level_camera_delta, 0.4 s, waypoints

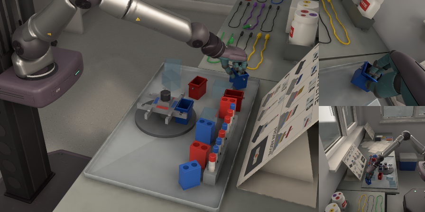R 247 715 1189, 20 98 8, 92 -22 34, 0, tips 16 40 124, 24 53 125, 7 54 125, -10 41 58, -21 40 53. Base. Camera 778, 0 58 82, 100 1 0

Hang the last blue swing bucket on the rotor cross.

R465433485503531485500t502513496i499493497m499493497r499501499l500501499 B500499500
